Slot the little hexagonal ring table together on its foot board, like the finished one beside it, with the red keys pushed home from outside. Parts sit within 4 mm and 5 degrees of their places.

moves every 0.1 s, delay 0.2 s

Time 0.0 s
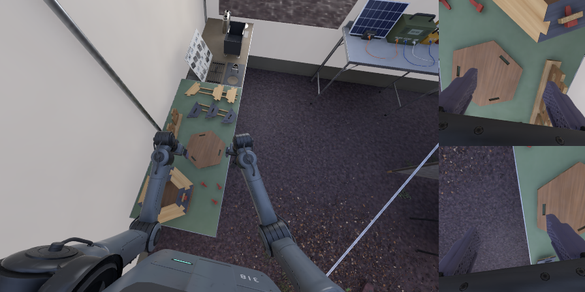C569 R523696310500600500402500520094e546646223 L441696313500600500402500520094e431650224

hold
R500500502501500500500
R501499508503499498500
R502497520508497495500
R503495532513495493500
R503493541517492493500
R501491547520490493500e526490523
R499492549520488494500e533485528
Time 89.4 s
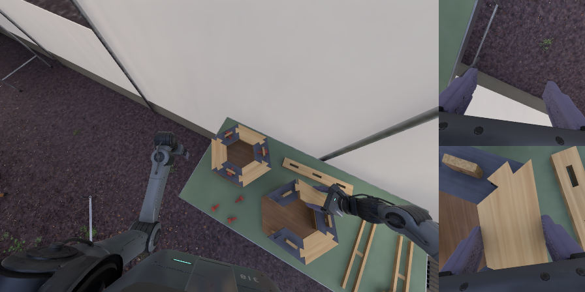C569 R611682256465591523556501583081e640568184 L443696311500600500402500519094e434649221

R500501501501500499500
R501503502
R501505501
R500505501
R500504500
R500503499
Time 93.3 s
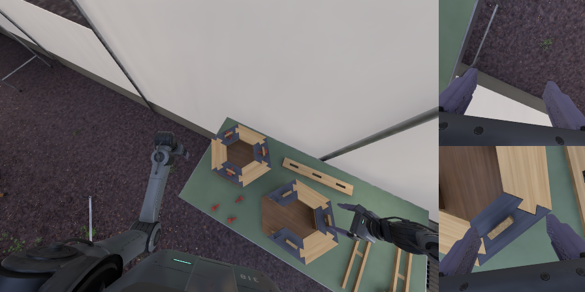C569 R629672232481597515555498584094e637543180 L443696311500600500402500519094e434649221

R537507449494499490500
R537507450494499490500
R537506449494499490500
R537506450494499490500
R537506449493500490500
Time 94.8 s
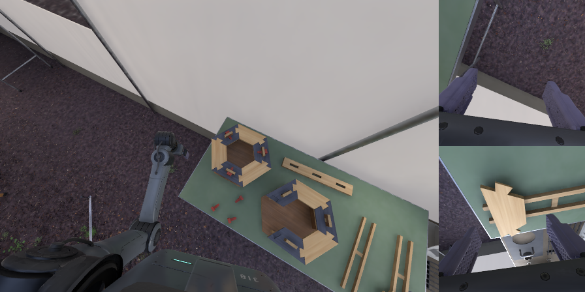C569 R689687151535592482550498586094e638551179 L443696311500600500402500519094e434649221

R501513499
hold
hold
hold
R506509496
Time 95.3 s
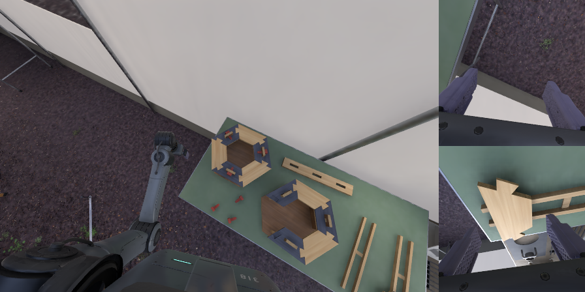C569 R691694148537591480550498586094e639562178 L443695311500600500402500519094e434649221

R513518492
R516524490
R518527489499501500500
R516525490
R512521493500500500495
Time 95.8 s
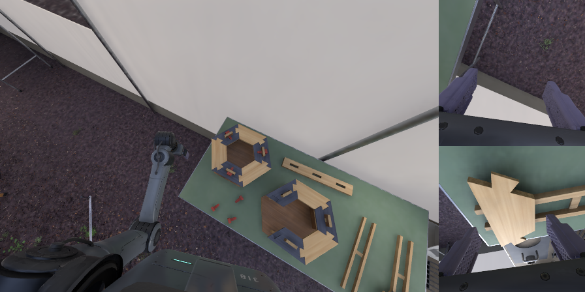C569 R697703144537591480551499586094e639571177 L443695311500600500402500519094e434649221

R508515496
R504510498
R502505499
hold
hold
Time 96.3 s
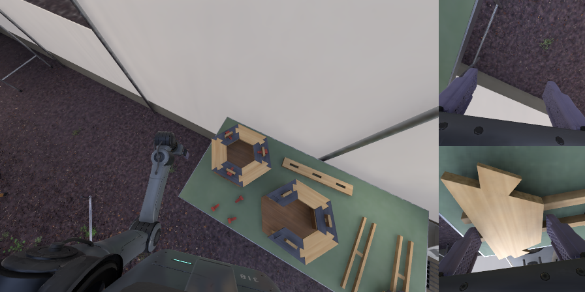C569 R702712141537591479551499586093e635587176 L443695311500600500402500519094e434649221

R500499500499500500479
hold
hold
R501500500
hold
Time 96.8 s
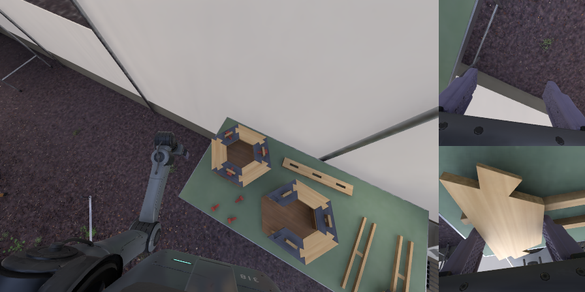C569 R702712141537590478551500586081e635588176 L443695311500600500402500519094e434649221

R500500500
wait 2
R498493501
R495486503501501500500
R492479509502506501500
R486475515503513502500
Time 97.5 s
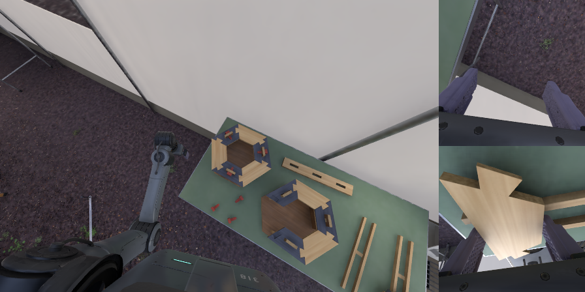C569 R701711141537590478551500586081e636586176 L443695311500600500402500519094e434649221

R478472525505521503500
R470472533506527504500
R465474539506531505500
R462475541505533505500
R461476541503534504500
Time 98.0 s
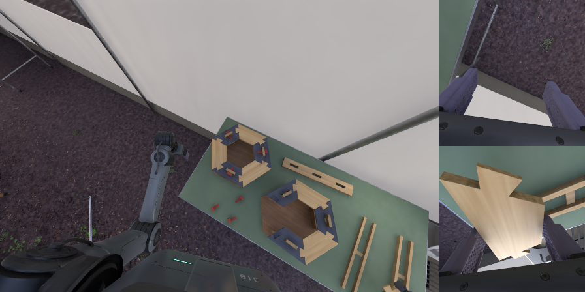C569 R692697152527593476574496567081e639565178 L443696311500600500402500519094e434649221

R462476541501534504500
R462476542500534504500
R462475542498535503500e498492496
R461475542496534503500
R462475542495534503500
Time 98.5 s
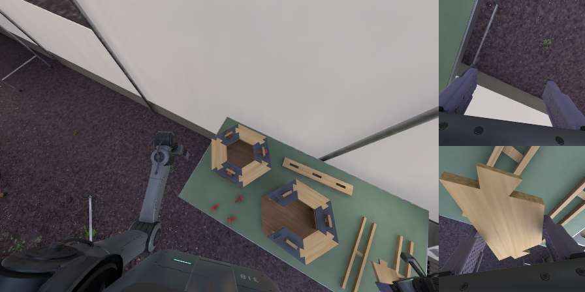C569 R671684174503596472599499510081e638550178 L443695311500600500402500519094e434649221

R464476539494532503500
R466478537493529502500
R472482530493524502500
R479487522494518502500
R490493512497509501500
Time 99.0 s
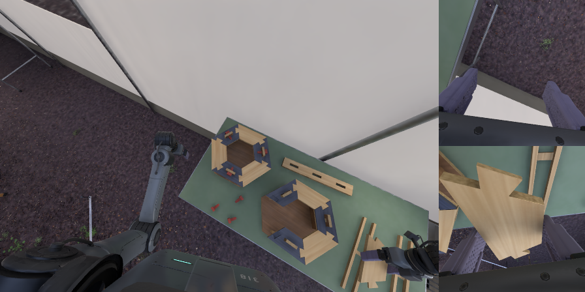C569 R651670196481593468587501451081e638550178 L443696311500600500402500519094e434649221

R497498504499503500500
hold
hold
B500501501
B496504507
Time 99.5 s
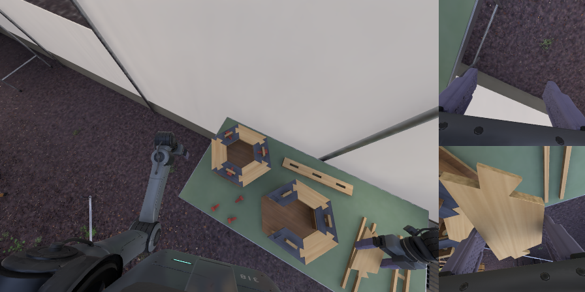C569 R645667202474591466578499437081e639553179 L443696311500600500402500519094e434649221

B489511519
B480519532
B473527544
B467533555
B461537564
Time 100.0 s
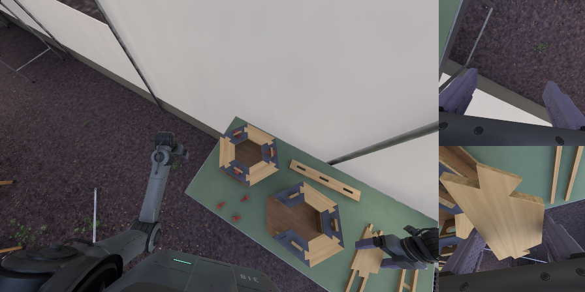C569 R645668205475591466579499438081e640554180 L442697310500600500402500518094e436650222

B457540569
B455541572
B454542573
B455541572
B458539568
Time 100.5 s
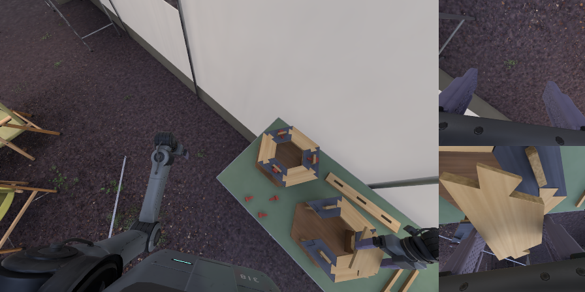C569 R639669209475591466580499439081e636555183 L434697311500600500401500516094e431651225

B463535561
B469530552
B475524542
B483517530
B491509516
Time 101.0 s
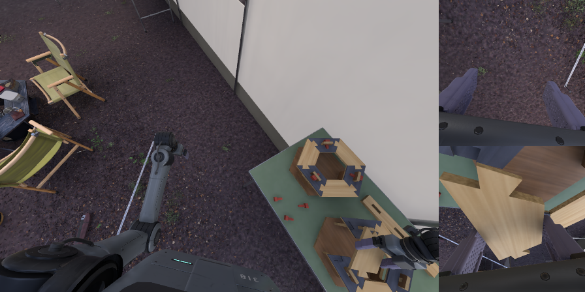C569 R638668203474590466578499437081e633554178 L436697311500600500402500519094e429650223

hold
hold
hold
hold
hold
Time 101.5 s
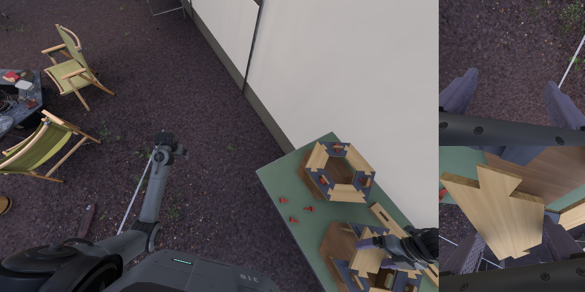C570 R649669200474591466578499437081e642555177 L447698308500600500402500519094e437651218

hold
hold
R499509502
R498518504
R497525504501499500500
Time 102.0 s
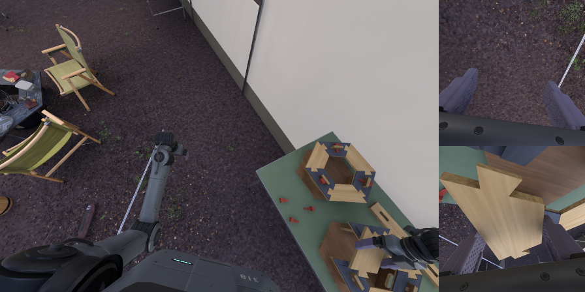C570 R649670200474591466578499437081e642555177 L447698308500600500402500519094e437651218

R498527503
R499524501
R500518501500500500500
R500509500
hold
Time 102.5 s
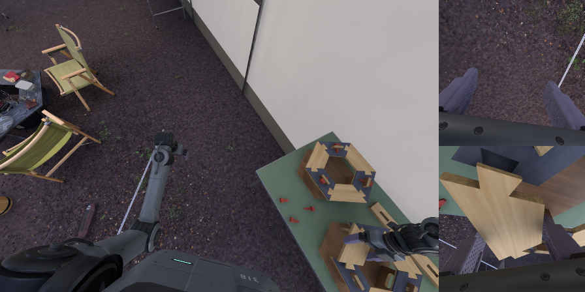C570 R648683202474591467578500438081e644565180 L447698308500600500402500519094e437651218

R501500500
hold
hold
hold
R499501500
R499504501
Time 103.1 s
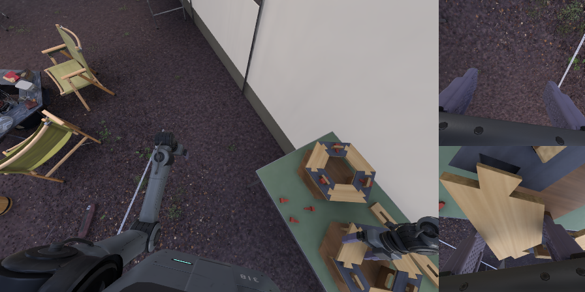C570 R648685202474591467578500438081e644567180 L447698308500600500402500519094e437651218

R499505501
R499504500
R500504500
R501503500
R501502499
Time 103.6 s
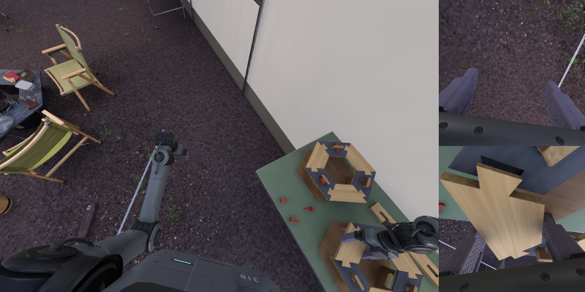C570 R647687202474591467578500438081e644569181 L447698308500600500402500519094e437651218

R501502499
R500502499
R500502500
R500503500
R500503500
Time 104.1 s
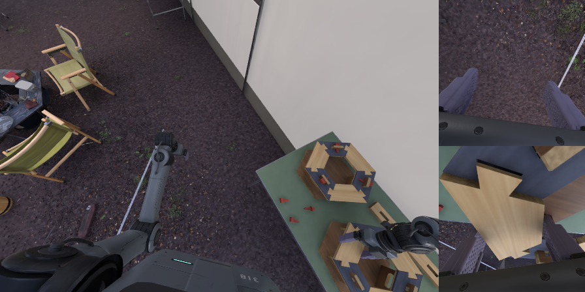C570 R648688202474591467578500438081e644570181 L447698308500600500402500519094e437651218

R501503500
R501504500
R500504500
R500504501
R500500500
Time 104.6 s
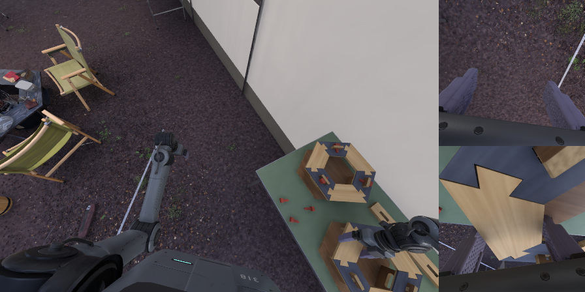C570 R648690202474591467578500438081e644571182 L447698308500600500402500519094e437651218

hold
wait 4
R500500501500500500513
hold
hold
hold
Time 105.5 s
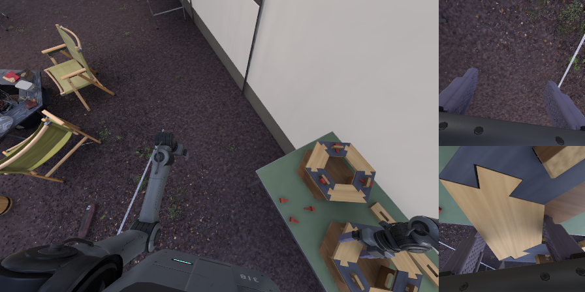C570 R648690202474591467578499438081e644572182 L447698308500600500402500519094e437651218

hold
hold
R500498500
R502492502
R503485504501498500500
R500476504504491502500
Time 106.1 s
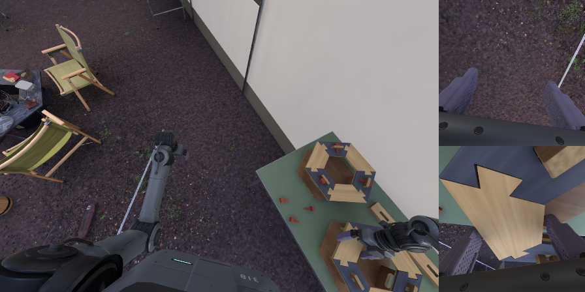C570 R648690202474591467578499438094e644571182 L447698308500600500402500519094e437651218

R493471505508483504460
R482474509511475504460
R470482514513469505460
R460493518514465505462
R454502520514464504500
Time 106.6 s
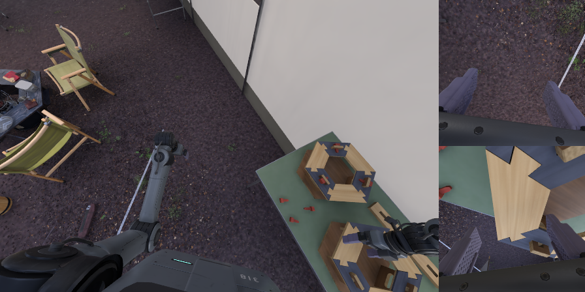C570 R645677205478593471591509460088e643559178 L447698308500600500402500519094e437651218

R450508521513464503500
R449512523512464503500
R451514522511463502500
R454517521511463501500
R461525518510463499500
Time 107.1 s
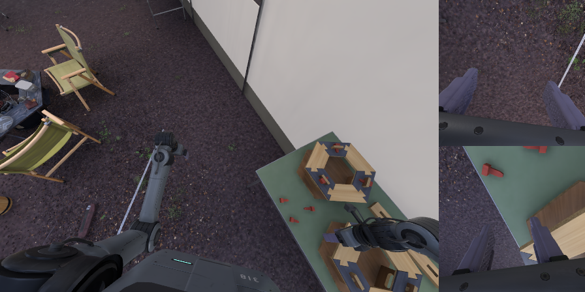C570 R620679216488598483594517530050e643558178 L447698308500600500402500519094e437651218

R469533514509464498500
R477540510508466498500
R486542508507470498500
R494536504505477498500
R499525501503484498500
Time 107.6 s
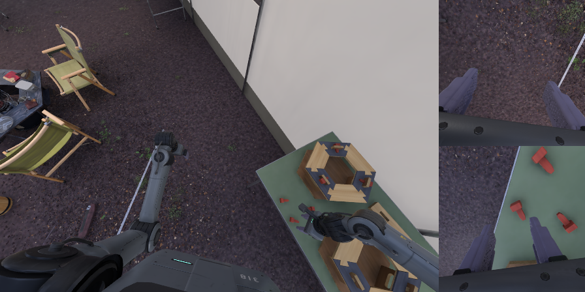C570 R600694225497600496552505585050e643580183 L447698308500600500402500519094e437651218

R500512500
R500503500
R501500500500500500500
hold
R500503500
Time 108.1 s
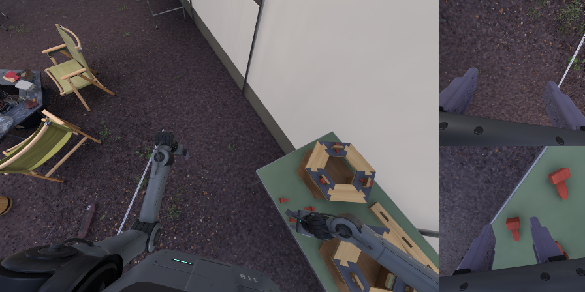C570 R598706226500600500529500596050e641589184 L447698308500600500402500519094e437651218

R501512500
R501521500500501499500
R500523499
R500521500501500500489
R501515500
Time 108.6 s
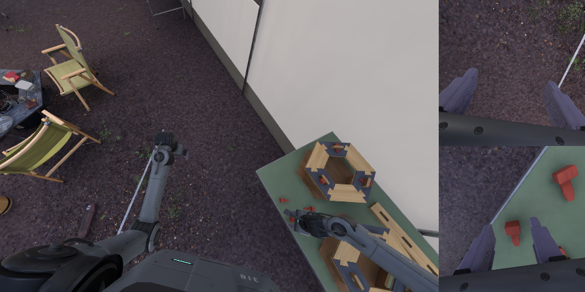C570 R599712226501600500530500596050e640593185 L447698308500600500402500519094e437651218

R500509500
R499504500
hold
R501500500500500500461
R501500500
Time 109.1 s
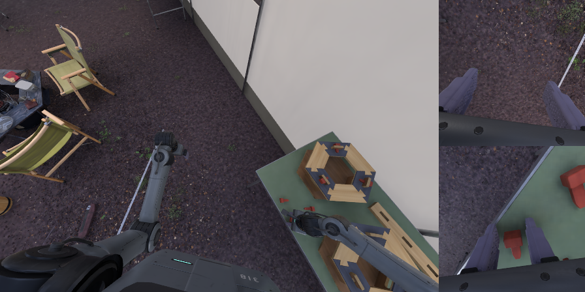C570 R599718226501600501529499596039e638597185 L447698308500600500402500519094e437651218

hold
hold
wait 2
R500491500500501500500
R502481500500503500500
R508470501500507500500
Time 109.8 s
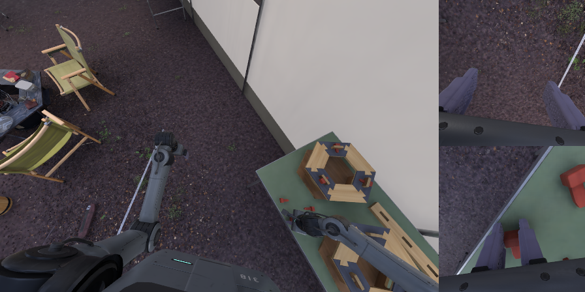C570 R599718226500600501530499595023e638597185 L447698308500600500402500519094e437651218

R514462501500511500500
R526458501500515500500
R537458502499518500500
R545461501499519500500
R549465502500519500500
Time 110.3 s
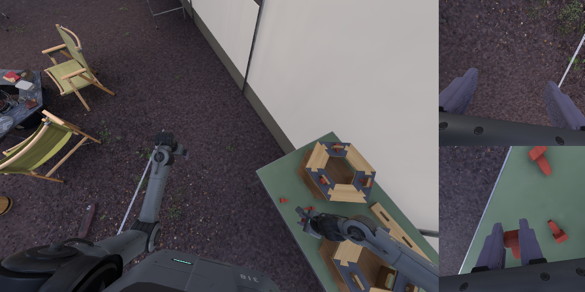C570 R608699226501600501548499588023e643582183 L447698308500600500402500519094e438651218

R550468502500519501500
R551469502500519500500e496466490
R551469502500519500500
R552469502500519500500
R552469502500519500500
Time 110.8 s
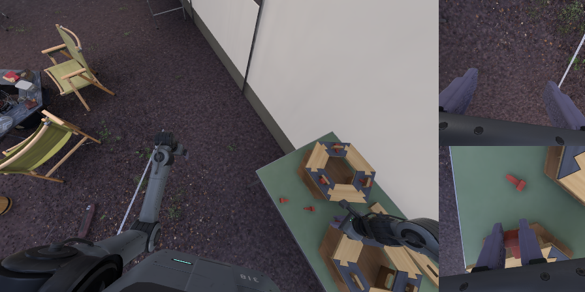C570 R635680228501600500577499564023e643557178 L447698308500600500402500519094e437651218

R551470503500519500500
R553473502500521500500
R553481502500523500500
R547505502499526499500
R536531501499527499500
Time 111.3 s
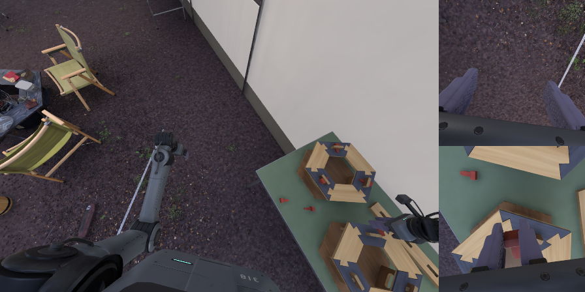C570 R664663229500600500595500530023e641548175 L447698308500600500402500519094e437651218

R520545500500522500500
R507547500500516499500
R501539500500511499500
R499527501500507499500
R500514500
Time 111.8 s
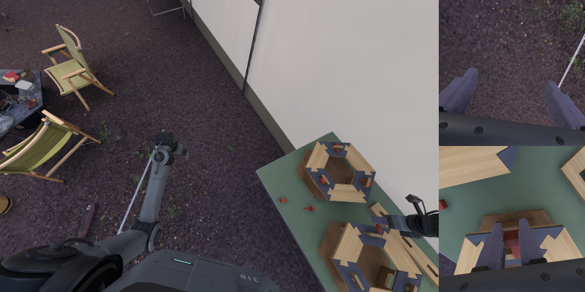C570 R677681229500600500599500490023e644565181 L447698308500600500402500519094e437651218

hold
R500501499500500500500
R499500500
hold
R500501500
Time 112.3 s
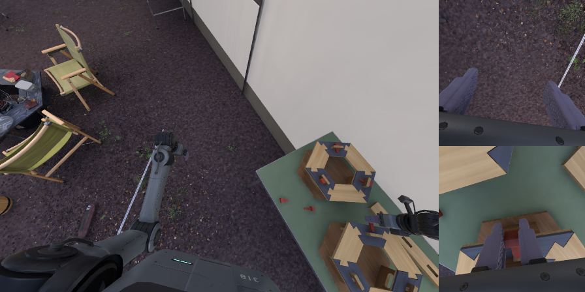C570 R677686229500600500599499485023e644570182 L447698308500600500402500519094e437651218

R500502499
R499502497
R499501495
R499500494
R499499494
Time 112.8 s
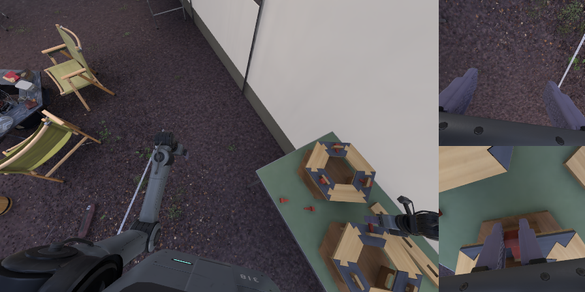C570 R677687229500600500599500485023e644570182 L447698308500600500402500519094e437651218

R499500495
R499500494
R499500494
R500500495
R499500495
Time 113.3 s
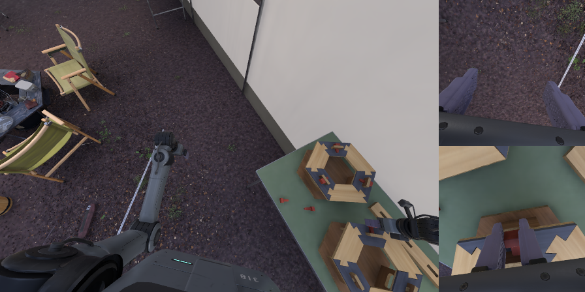C570 R676687225500600500599499485023e644567181 L447698308500600500402500519094e437651218

R499500495
R499500494
R499500494
R499500494
R499500495
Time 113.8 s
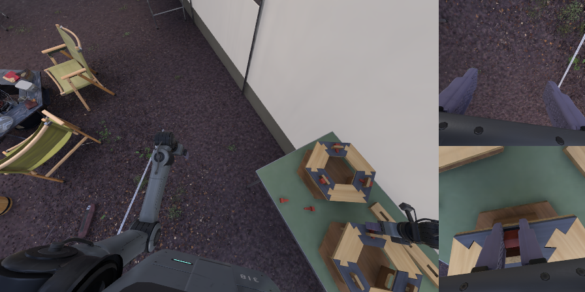C570 R676687222500600500599500485023e644565180 L447698308500600500402500519094e437651218

R499500494
R499500495
R500500497
hold
hold
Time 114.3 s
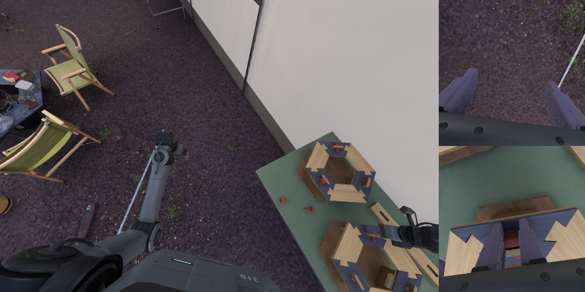C570 R676687219500600500599500485023e643562179 L447698308500600500402500519094e437651218

hold
R500500500500500500521
hold
hold
hold
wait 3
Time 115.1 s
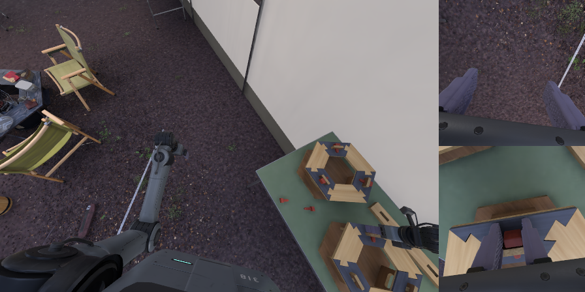C570 R676687219500600500599500485037e643562179 L447698308500600500402500519094e437651218

hold
R500496500
R500490500
R498481501500503500500
R495473502500507500500
R484474506500514500506
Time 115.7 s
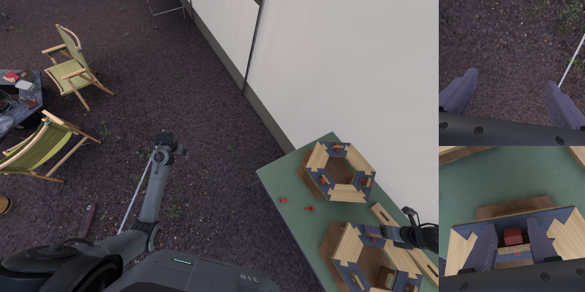C570 R676685219500600500599499485044e643561179 L447698308500600500402500519094e437651218

R466483512500522500500
R452497517500526501500
R446511518500525501500
R445519519500524500500
R446522518500523500500
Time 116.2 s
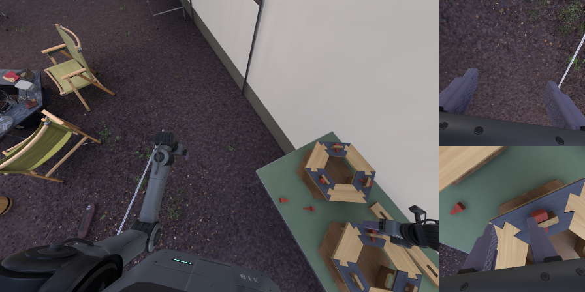C570 R662675224500600500589500455049e642552176 L447698308500600500402500519094e437651218

R447523519500522500500
R447523519500522500500
R447523519500523500500
R447523519500523500500
R447523518500522500500
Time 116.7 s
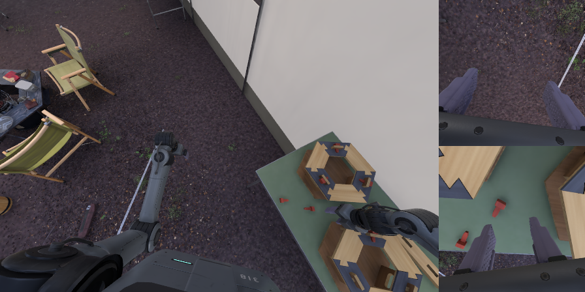C570 R632687234500600500562500422050e644567181 L447698308500600500402500519094e437651218

R446523518500522500500e492547523
R448522518500522500500e488547524
R453520518500520500500e485544523
R461517513500517500500
R470512510500513500500
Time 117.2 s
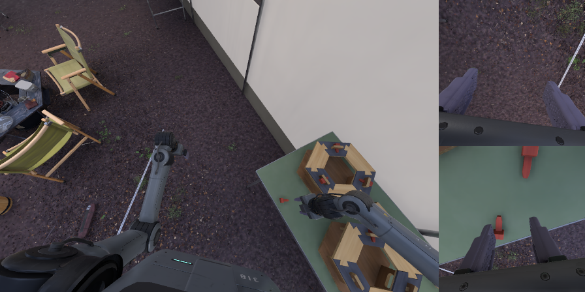C570 R603699245500600500524500403050e640593192 L447698308500600500402500519094e437651218

R482508506500508500500
R493504502
hold
hold
R500499500
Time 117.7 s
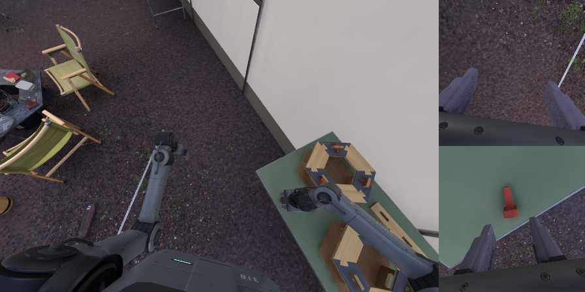C570 R589706249500600500503500400050e634606199 L447698308500600500402500519094e437651218

R500505500
R501516501500501500500
R500523500
R500524500500501500500
R500519500500501500490
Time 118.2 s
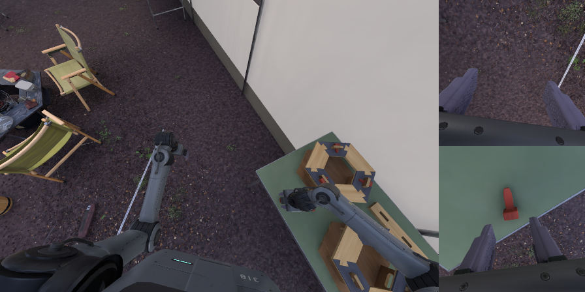C570 R589709249500600500503500400050e633608199 L447698308500600500402500519094e437651218

R501513500
R501508500
R500504500
hold
hold
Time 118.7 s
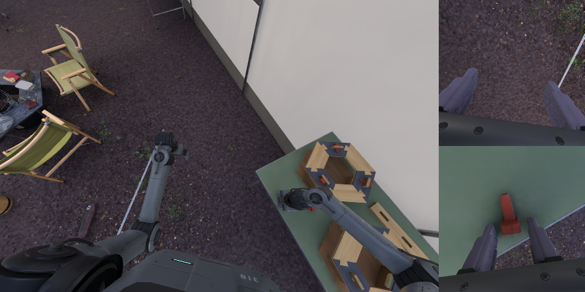C570 R589718249500600500502500400040e631612199 L447698308500600500402500519094e437651218

R500499500500500500460
hold
hold
hold
hold
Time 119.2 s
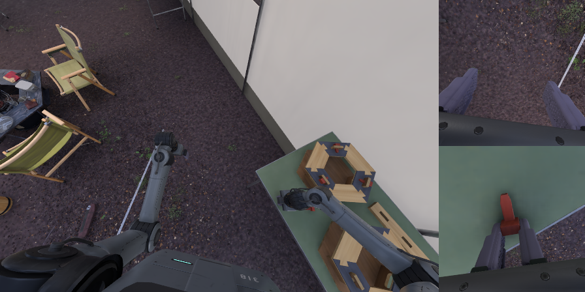C570 R589718249500600500502500400023e631612199 L447698308500600500402500519094e437651218

hold
R501491498
R503481495500499500500
R508474484500498500500
R514470472500497500500
R519469460500496500500
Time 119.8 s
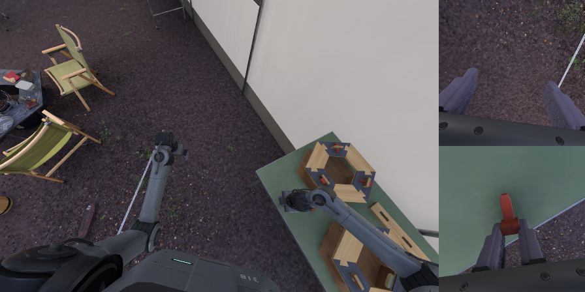C570 R590713247500600500503500400023e633609198 L447698308500600500402500519094e437651218

R522469452500495501500
R524470450500495501500
R524471450500495500500
R523472450500495500500
R524472449500494501500
